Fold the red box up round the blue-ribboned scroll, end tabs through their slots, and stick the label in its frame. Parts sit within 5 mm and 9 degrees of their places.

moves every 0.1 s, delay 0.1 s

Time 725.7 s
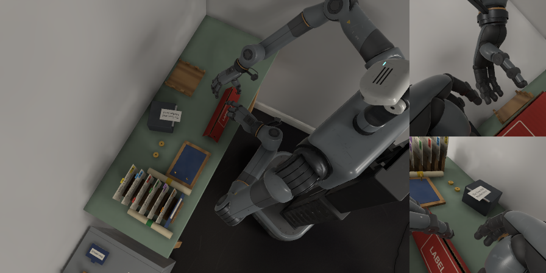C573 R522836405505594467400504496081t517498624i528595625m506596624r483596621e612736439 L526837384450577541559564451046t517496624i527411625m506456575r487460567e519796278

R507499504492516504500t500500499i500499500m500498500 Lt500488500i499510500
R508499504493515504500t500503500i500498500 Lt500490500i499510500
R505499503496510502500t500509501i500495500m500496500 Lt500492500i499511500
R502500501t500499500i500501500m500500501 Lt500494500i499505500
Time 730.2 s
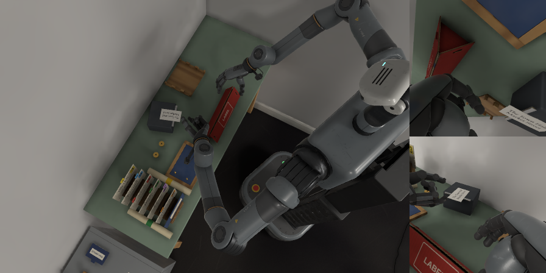C573 R524835407493591458401500517078t517500624i528594625m506594625r483594621e622741442 L478835376440508580443426464020t517479623i526428625m506456575r487460567e516776254

L489500490496517515500e501497497
L491499491497515513500e501498497
L493499492498513511500e501499498
L495499493499510509500
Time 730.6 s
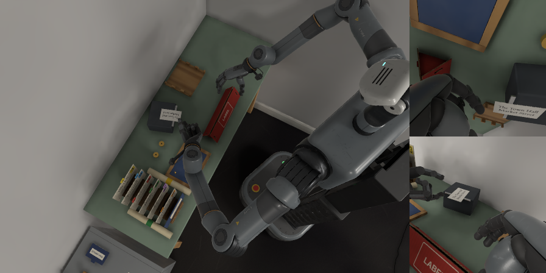C573 R524835407493591458401500517078t517500624i528594625m506594625r483594621e622741442 L474835372461502592453413482020t517479623i526428625m506456575r487460567e516775253

L497499494499507506500
L498499496499505504500
hold
hold
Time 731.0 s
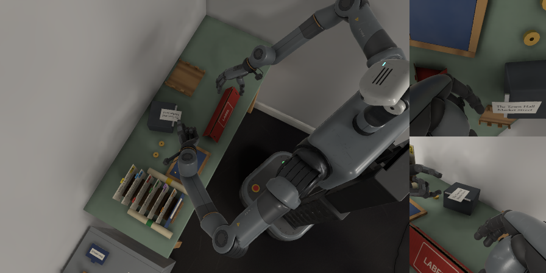C573 R524835407493591458401500517078t517500624i528594625m506594625r483594621e622741442 L473834370471500596460409488020t517479623i526428625m506456575r487460567e517774252

L499503502
L495520508
L490536515
L490529524
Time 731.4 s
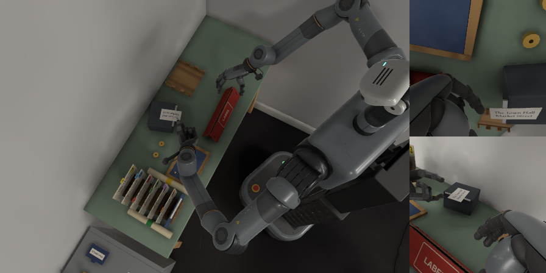C573 R524835406493591458401500517078t517500624i528594625m506594625r483594621e622741442 L471842373471500596460409488020t517479623i526428625m506456575r487460567e517782258

L491514527500501500500
L495505517
L499501505
hold
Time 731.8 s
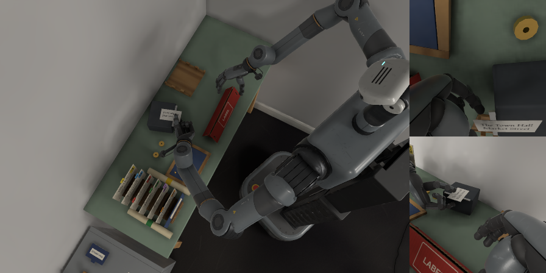C573 R524835407493591458401500517078t517500624i528594625m506594625r483594621e622741442 L469846381472500596460409488020t517479623i526428625m506456575r487460567e515786265

Lt500498500i500502500
Lt500496500i500504500
Lt500496500i500504500
Lt500496500i500504500
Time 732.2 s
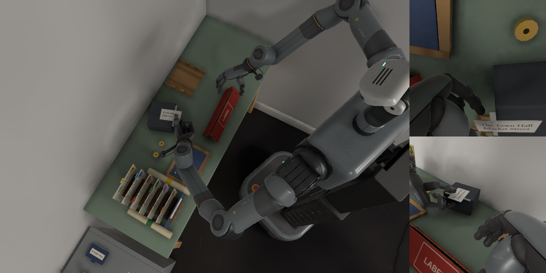C573 R524835407493591458401500517078t517500624i528594625m506594625r483594621e622741442 L469846381472500596460409488016t517476623i525432625m506456575r487460567e515786265

Lt500497500i500504500
Lt500497500i500504500
Lt500497500i500504500
Lt500497500i500504500
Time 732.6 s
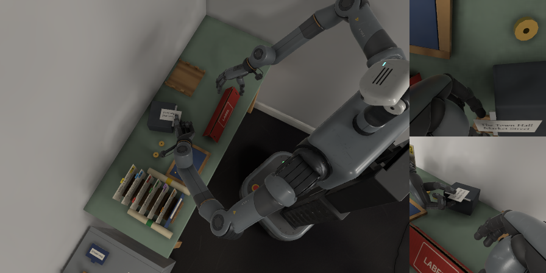C573 R524835407493591458401500517078t517500624i528594625m506594625r483594621e622741442 L469846381472500596460409488010t517472623i525436625m506456575r487460567e515785265

Lt500496500i500504500
Lt500496500i500504500
Lt500496500i500505500
Lt500496500i500505500
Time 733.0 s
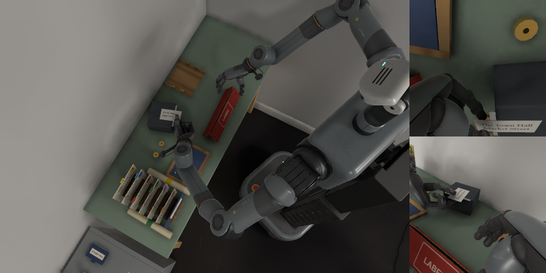C573 R524835407493591458401500517078t517500624i528594625m506594625r483594621e622741442 L469846381472500596460409488003t517468623i525441625m506456575r487460567e515785265

Lt500496500i500505500
Lt500496500i500505500
Lt500496500i500505500
Lt500496500
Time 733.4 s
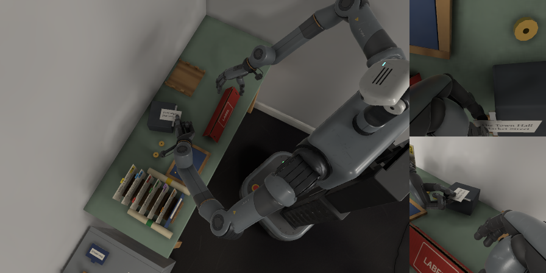C573 R524835407493591458401500517078t517500624i528594625m506594625r483594621e622741442 L469846381472500596460409488000t517463623i524447625m506456575r487460567e515785265

Lt500496500
Lt500499500
Lt500497499i499506498m500500499r500500499
Lt500495498i499508497m500500497r500500497
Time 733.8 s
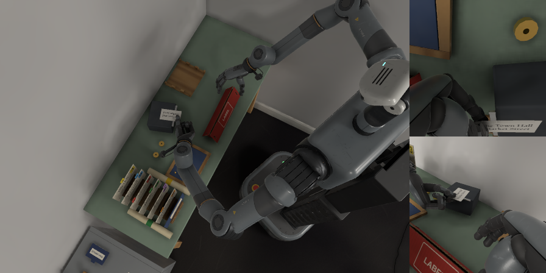C573 R524835407493591458401500517078t517500624i528594625m506594625r483594621e622741442 L469846381472500596460409488000t517462624i524449625m506456575r487460567e515785265

Lt500496499i499506498
Lt501495498m500500497r500500497
Li500506498m500500497r500500497
L501498500m500500497r500500497
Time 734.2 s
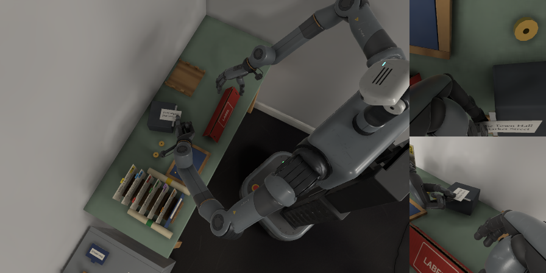C573 R524835407493591458401500517078t517500624i528594625m506594625r483594621e622741442 L469846381472500596460409488000t517461623i524450625m506456572r487459563e515785265

L501492500t501494499m500500497r500500497
L502486499m500500497r500499498
L503483499t501493498m500500497r500499498
L503482500500501500500
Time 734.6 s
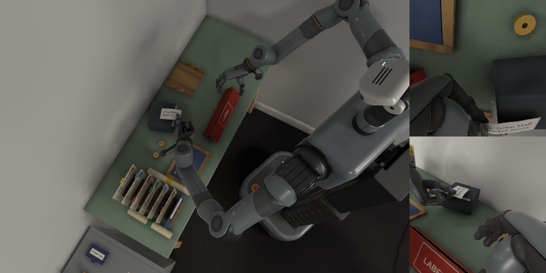C573 R524835407493591458401500517078t517500624i528594625m506594625r483594621e622741442 L469841381472500596460409488000t516461624i524451625m506456567r487459560e514782263

L505481500496506503500
L508480499492511506500
L514484499490513507500t502493498i500506498m500500499r500499499
L519491498489514507500i499507497
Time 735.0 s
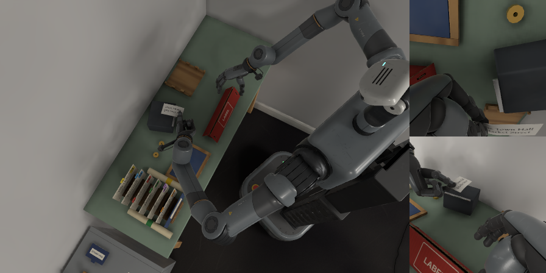C573 R524835407493591458401500517078t517500624i528594625m506594625r483594621e622741442 L474834380485508598466406503000t516461623i524451625m506456566r487458559e506770261

L521496498489514507500t502492497m500499498r500499498
L522498499490514507500t502491497i499508497
L522500499490514507500t502490497i499510496
L522501499489513507500m500500499
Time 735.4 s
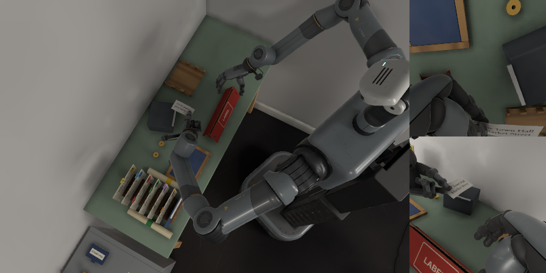C573 R524835407493591458401500517078t517500624i528594625m506594625r483594621e622741442 L483833380501521598477405521000t516460623i524450625m506455564r486457557e502761263

L522502499489513507500
L522502499489514507500
L522502499489514507500
L522501500490513507500
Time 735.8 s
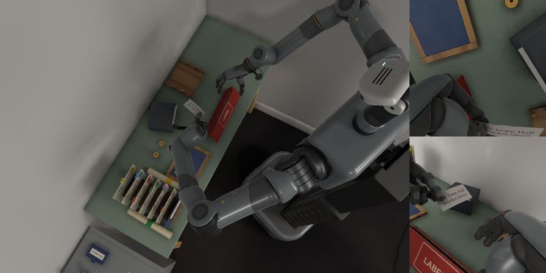C573 R524835407493591458401500517078t517500624i528594625m506594625r483594621e622741442 L494835379519540590496409541000t516460623i524451625m506455564r486457557e497754269

L522501500490513507500
L522502500489514507500
L523502501489514507500
L523502501489513507500
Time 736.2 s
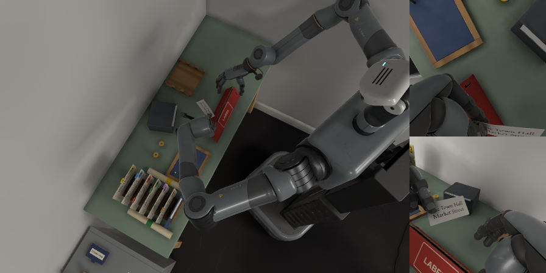C573 R524835407493591458401500517078t517500624i528594625m506594625r483594621e622741442 L503836378530554579513416553000t516460623i524451625m506455564r486457557e495754273

L523502501489513507500
L523502501489513507500
L524502501489514507500
L523503501489514507500
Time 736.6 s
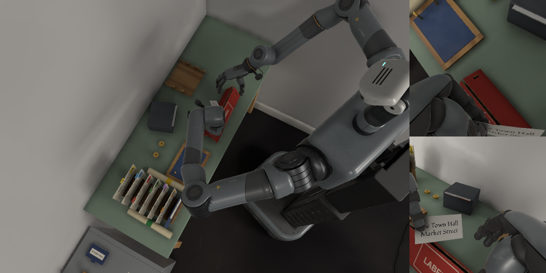C573 R524835407493591458401500517078t517500624i528594625m506594625r483594621e622741442 L515838377539571559536430561000t516460623i524451625m506455564r486457557e492756284

L523504501490513507500
L523506501490513507500
L522509501489513507500
L519512502489513507500
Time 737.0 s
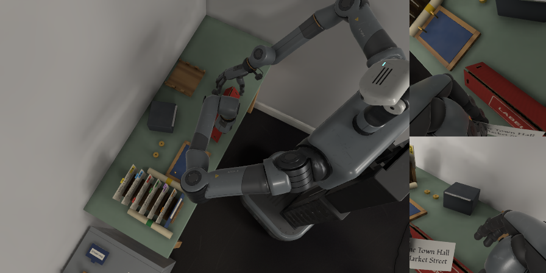C573 R524835407493591458401500517078t517500624i528594625m506594625r483594621e622741442 L525841377540583538556444561000t516460623i524451625m506455564r486457557e491760296

L514515502490512506500
L509515501492510506500t503490497
L504510501495506504500
L501503500
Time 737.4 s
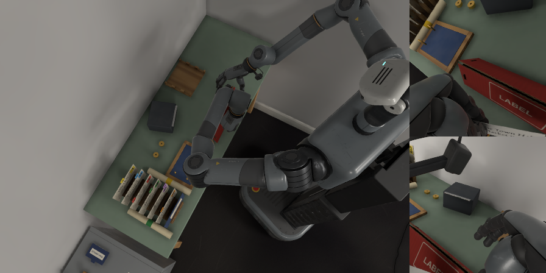C573 R524835407493591458401500517078t517500624i528594625m506594625r483594621e622741442 L529847377538590523569456558000t516460623i524451625m506455564r486457557e493763306

hold
hold
hold
hold
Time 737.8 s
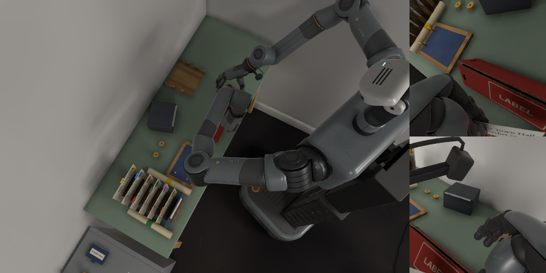C573 R524835407493591458401500517078t517500624i528594625m506594625r483594621e622741442 L529847377537590522569457558000t516460623i524451625m506455564r486457557e493764307

L494505502499501500500
L488509503497502500500
L488508504
L491505504
